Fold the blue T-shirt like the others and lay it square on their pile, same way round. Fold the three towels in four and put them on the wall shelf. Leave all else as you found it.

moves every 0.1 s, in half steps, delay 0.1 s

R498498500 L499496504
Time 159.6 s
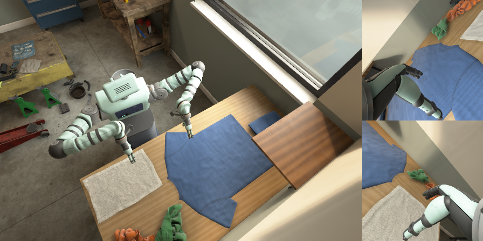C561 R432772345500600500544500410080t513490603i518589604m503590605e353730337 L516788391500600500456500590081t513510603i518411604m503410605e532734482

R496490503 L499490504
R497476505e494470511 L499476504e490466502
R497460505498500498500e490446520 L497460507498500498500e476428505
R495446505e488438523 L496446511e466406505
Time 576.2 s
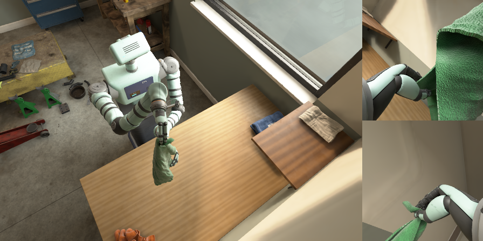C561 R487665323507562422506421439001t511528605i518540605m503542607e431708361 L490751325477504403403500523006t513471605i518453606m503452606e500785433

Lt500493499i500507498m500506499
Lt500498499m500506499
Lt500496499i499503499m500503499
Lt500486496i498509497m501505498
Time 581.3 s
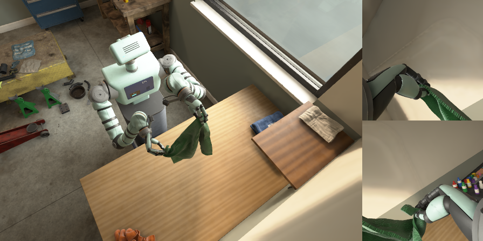C561 R483721332589531466466494406000t510528604i518540604m503542607e413772365 L524667345546565439453576546000t513469605i519457606m504458605e527713416

R506504507503498495500
hold
hold
hold
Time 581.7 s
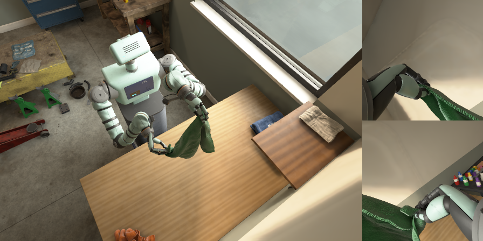C561 R486724334591526468467501406000t509528605i518539604m503542607e413774367 L525663345550565442458576549000t513469605i519457606m504458605e526709417

hold
R499496504
L499498506
hold
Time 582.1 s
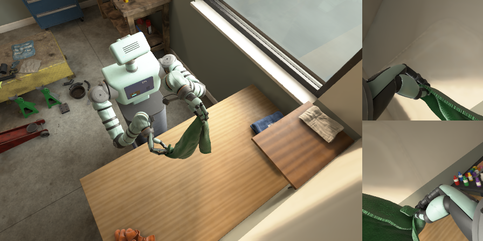C561 R486724334591526468467500406000t509528605i518539604m503542607e413774367 L525664345550564442458576549000t513469605i519457606m504458605e526709417

hold
L498496502
hold
hold
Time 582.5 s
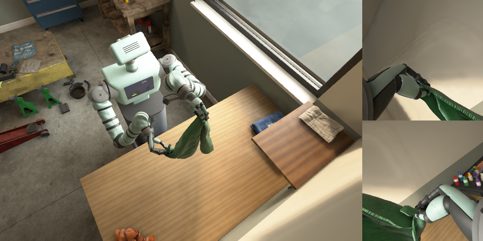C561 R486724334591526468467500406000t509528605i518539604m503542607e413774367 L525664345550564442458576549000t513469605i519457606m504458605e526709417

hold
hold
R493496506t506526489i498487493m502490494
R489494506t504509497i500503500m501505498
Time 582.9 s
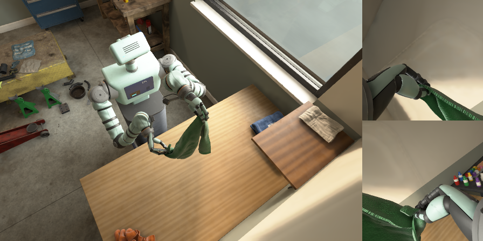C561 R486724334591526468467500406000t509528605i518539604m503542607e413774367 L525664345550564442458576549000t513469605i519457606m504458605e526709417

R487492507t503490500i500522502m501521499
R485492507t503482500i501528501m502525499
R485494507t503478500i499528499m502522499
R487494507t501487500i499514499m501512499
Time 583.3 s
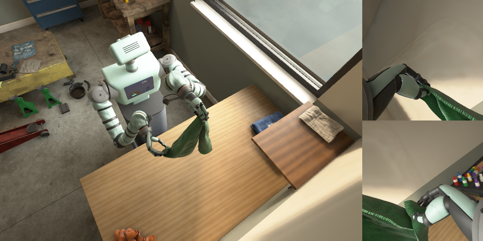C561 R483723335591526468467500406030t512518605i518561606m503562606e413775368 L525664345550564442458576549000t513469605i519457606m504458605e526709417

R487494507t500495500m500504500
R485494507i500499500
R480492512t500501500
R472488520
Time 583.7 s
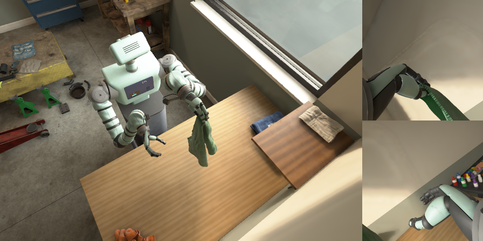C561 R480722336591526468467500406047t513509604i517569605m503569606e413776369 L525664345550564442458576549000t513469605i519457606m504458605e526709417

R466486523e501506506
R468490525
R481512516500496498500
R495538507499490496500
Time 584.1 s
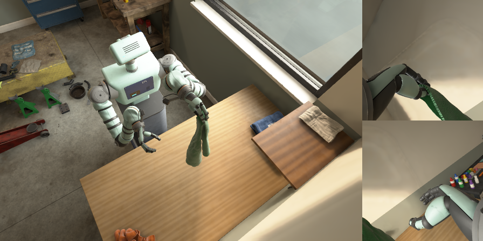C561 R474721341591526469468500405046t513510604i518569605m503569606e414778371 L525664345550564442458576549000t513469605i519457606m504458605e526709417

R500550502499488496500e426530497
R502552500499488496500e424528497
R502552500499488494500e427526503
R503552504499488494500e430522506
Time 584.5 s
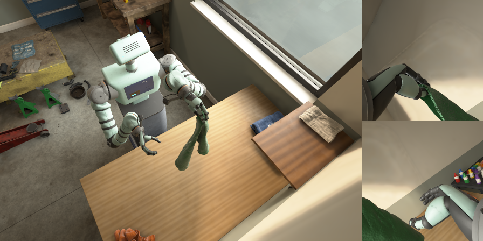C561 R474732341595523477476501403046t513510604i518569605m503569606e401784371 L525664345550565442458576549000t513469605i519457606m504458605e526709417

R503552504499488496500e433518510
R504554501499488496500e437514511
R504554501499488496500e441512512
R502552502499488496500e446510513
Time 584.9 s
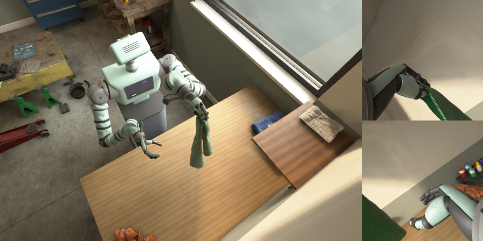C561 R475745341597519485484501401046t513510604i518569605m503569606e386789374 L525664345550564442458576549000t513469605i519457606m504458605e526709417

R505552503499488496500e450508514
R505554503499488496500e456506513
R504554501499488496500e460506514
R502548502499488496500e466504513
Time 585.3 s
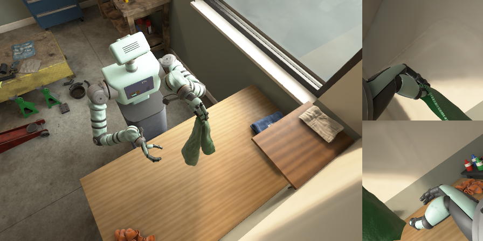C561 R476757341599516493493500400046t513510604i518569605m503569606e375791377 L525664345550564442458576549000t513469605i519457606m504458605e526709417

R500528502e479500506
R500508502500498498500
hold
R501496504
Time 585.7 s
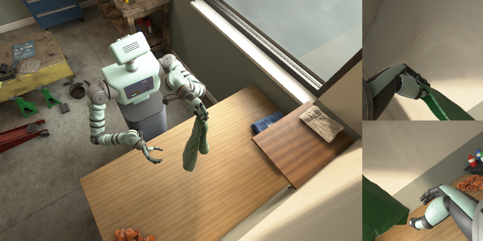C561 R477763341599514497497500400046t513510604i518569605m503569606e370791380 L525664345550564442458576549000t513469605i519457606m504458605e526709417

hold
hold
hold
hold
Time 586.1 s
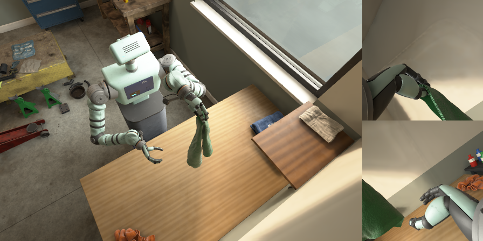C561 R477762341599514498498500400046t513510604i518569605m503569606e370791380 L525664345550564442458576549000t513469605i519457606m504458605e526709417

hold
hold
hold
hold
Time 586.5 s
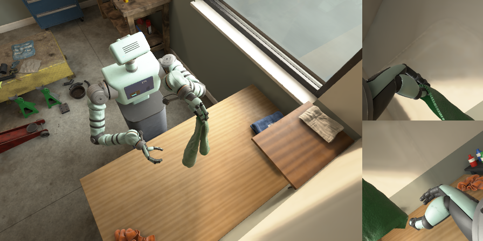C561 R477762341599514498498500400046t513510604i518569605m503569606e370791380 L525664345550564442458576549000t513469605i519457606m504458605e526709417

hold
hold
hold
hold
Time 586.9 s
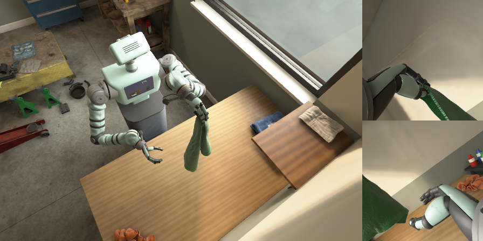C561 R477762341599514498498500400046t513510604i518569605m503569606e370791380 L525664345550564442458576549000t513469605i519457606m504458605e526709417

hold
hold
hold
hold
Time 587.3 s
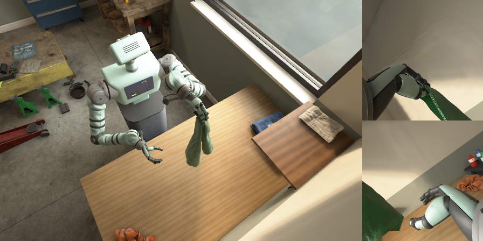C561 R477762341599514498498500400046t513510604i518569605m503569606e370791380 L525664345550564442458576549000t513469605i519457606m504458605e526709417

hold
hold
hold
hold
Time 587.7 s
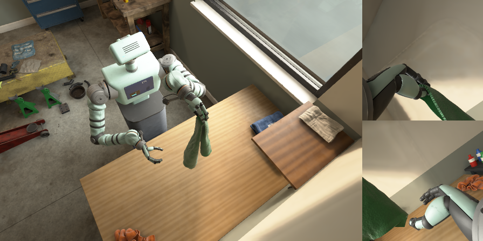C561 R477762341599514498498500400046t513510604i518569605m503569606e370791380 L525664345550564442458576549000t513469605i519457606m504458605e526709417

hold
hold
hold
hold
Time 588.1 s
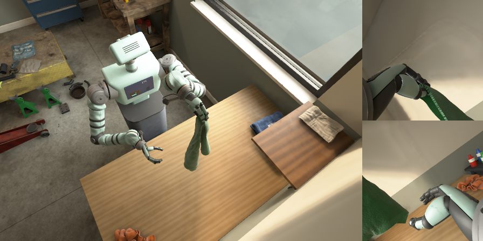C561 R477762341599514498498500400046t513510604i518569605m503569606e370791380 L525664345550564442458576549000t513469605i519457606m504458605e526709417

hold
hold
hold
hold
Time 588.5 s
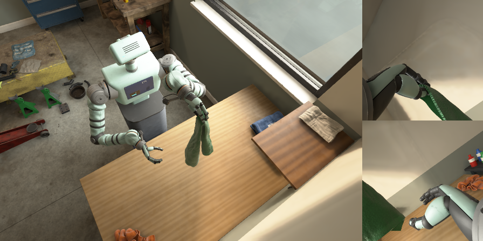C561 R477762341599514498498500400046t513510604i518569605m503569606e370791380 L525664345550564442458576549000t513469605i519457606m504458605e526709417

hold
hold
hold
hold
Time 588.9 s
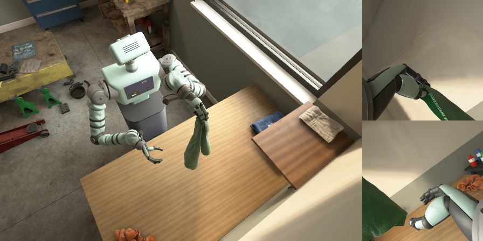C561 R477762341599514498498500400046t513510604i518569605m503569606e370791380 L525664345550564442458576549000t513469605i519457606m504458605e526709417

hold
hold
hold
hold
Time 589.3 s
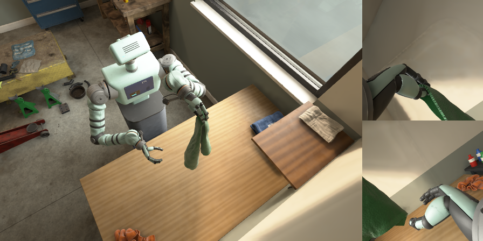C561 R477762341599514498498500400046t513510604i518569605m503569606e370791380 L525664345550564442458576549000t513469605i519457606m504458605e526709417

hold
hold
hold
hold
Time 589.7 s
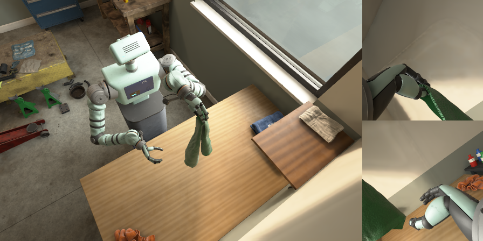C561 R477762341599514498498500400046t513510604i518569605m503569606e370791380 L525664345550564442458576549000t513469605i519457606m504458605e526709417

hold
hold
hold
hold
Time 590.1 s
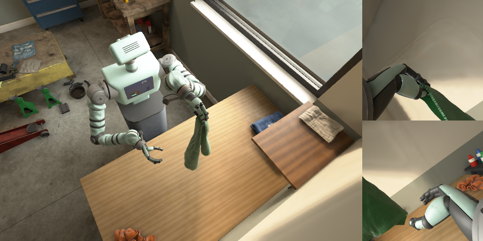C561 R477762341599514498498500400046t513510604i518569605m503569606e370791380 L525664345550564442458576549000t513469605i519457606m504458605e526709417

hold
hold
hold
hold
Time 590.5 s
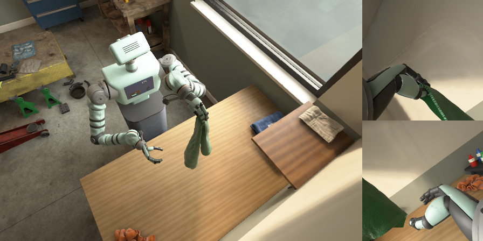C561 R477762341599514498498500400046t513510604i518569605m503569606e370791380 L525664345550564442458576549000t513469605i519457606m504458605e526709417

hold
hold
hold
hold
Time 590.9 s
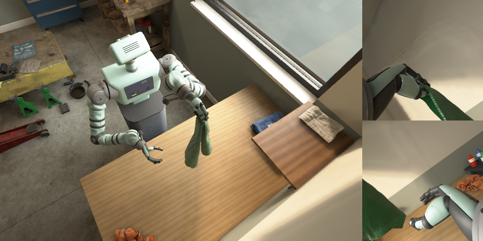C561 R477762341599514498498500400046t513510604i518569605m503569606e370791380 L525664345550564442458576549000t513469605i519457606m504458605e526709417

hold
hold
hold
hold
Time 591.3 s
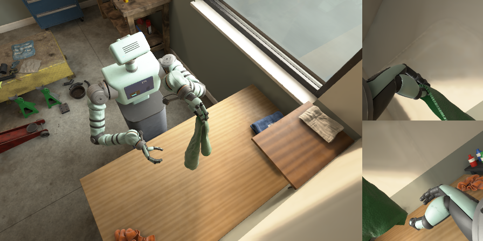C561 R477762341599514498498500400046t513510604i518569605m503569606e370791380 L525664345550564442458576549000t513469605i519457606m504458605e526709417

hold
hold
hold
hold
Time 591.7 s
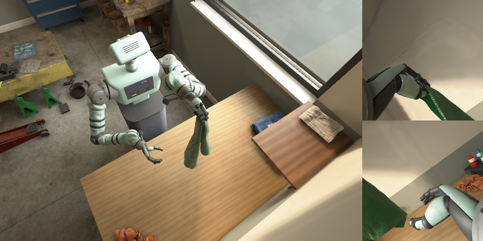C561 R477762341599514498498500400046t513510604i518569605m503569606e370791380 L525664345550564442458576549000t513469605i519457606m504458605e526709417

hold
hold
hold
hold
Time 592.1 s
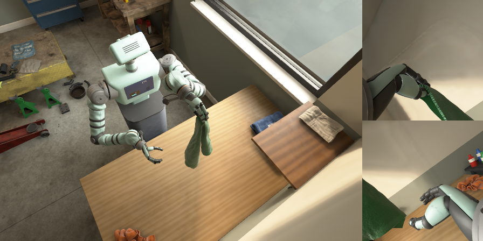C561 R477762341599514498498500400046t513510604i518569605m503569606e370791380 L525664345550564442458576549000t513469605i519457606m504458605e526709417

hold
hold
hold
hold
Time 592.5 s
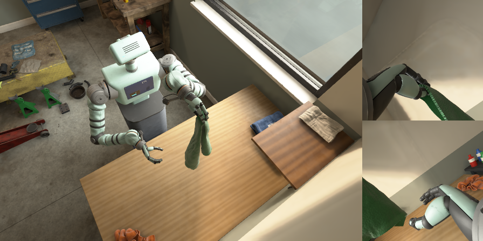C561 R477762341599514498498500400046t513510604i518569605m503569606e370791380 L525664345550564442458576549000t513469605i519457606m504458605e526709417

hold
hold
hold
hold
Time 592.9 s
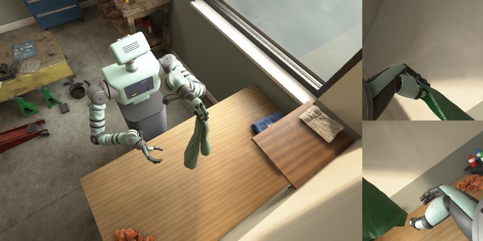C561 R477762341599514498498500400046t513510604i518569605m503569606e370791380 L525664345550564442458576549000t513469605i519457606m504458605e526709417

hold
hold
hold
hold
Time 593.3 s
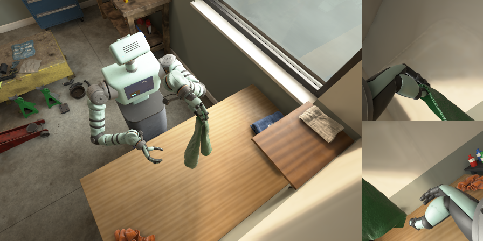C561 R477762341599514498498500400046t513510604i518569605m503569606e370791380 L525664345550564442458576549000t513469605i519457606m504458605e526709417

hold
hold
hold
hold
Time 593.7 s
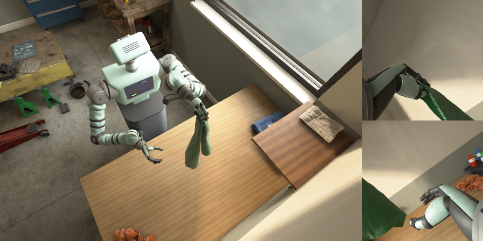C561 R477762341599514498498500400046t513510604i518569605m503569606e370791380 L525664345550564442458576549000t513469605i519457606m504458605e526709417

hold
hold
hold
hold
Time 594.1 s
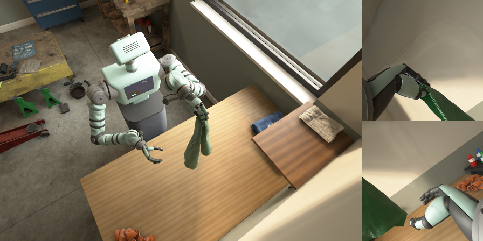C561 R477762341599514498498500400046t513510604i518569605m503569606e370791380 L525664345550564442458576549000t513469605i519457606m504458605e526709417

L499496506494492501500
L498498511488484500500
L498498511486482501500
L498498511484482501500
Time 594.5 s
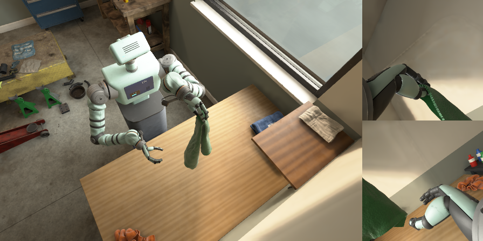C561 R477762342599514498498500400046t513510604i518569605m503569606e370791380 L525664346554561443454579541000t513469605i519457606m504458605e525710416

L498498511484482501500
L500498510486482501500
L500498510486482503500
L500498510484482503500
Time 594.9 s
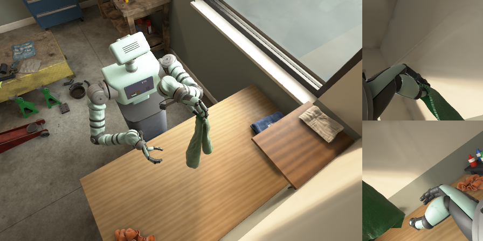C561 R477762341599514498498500400046t513510604i518569605m503569606e370791380 L525664347561556444448582525000t513469605i519457606m504458605e523712414

L500498510484482501500
L500498510486482501500
L498498511486482501500
L500498510486480501500
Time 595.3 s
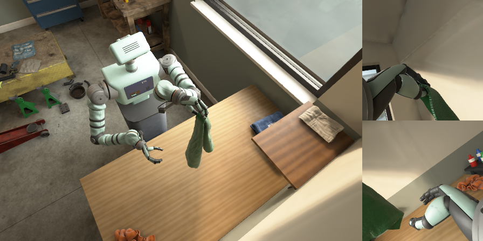C561 R477762341599514498498500400046t513510604i518569605m503569606e370791380 L525664349567551446444583508000t513469605i519457606m504458606e520714412

L500498510486480503500
L500498510484482503500
L498498511484482501500
L500498510486482501500
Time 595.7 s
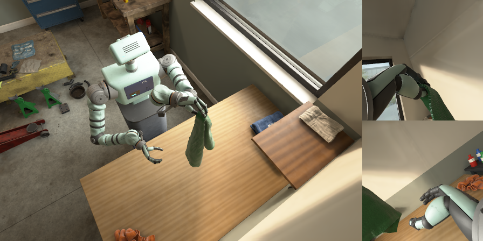C561 R477762341599514498498500400046t513510604i518569605m503569606e370791380 L526664350574546451443581491000t513468605i519457606m504457606e515715410

L500496510486482501500
L500496510486482501500
L500498510486482501500
L500498510484482501500
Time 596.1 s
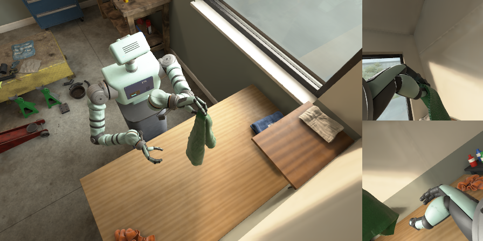C561 R477762341599514498497500400046t513510604i518569605m503569606e370791380 L526664352580542457444579474000t513468605i519457606m504457606e511715408

L500498510484482501500e482490493
L502498510486480503500
L502498510486482503500
L500498510486482501500
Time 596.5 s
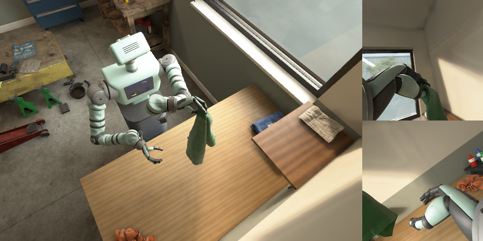C561 R477762341599514498498500400046t513510604i518569605m503569606e370792380 L526664353585539464448574458000t513468605i519457606m504457606e507714407

L500498510484482501500
L500496510484482501500
L500496510486482501500
L502498510486484503500
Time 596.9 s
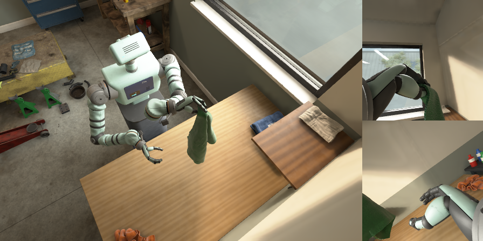C561 R477762341599514498497500400046t513510604i518569605m503569606e370792380 L526664355589536472454568443000t513468605i519457606m504457606e501713406

L502498508492490502500
hold
hold
hold
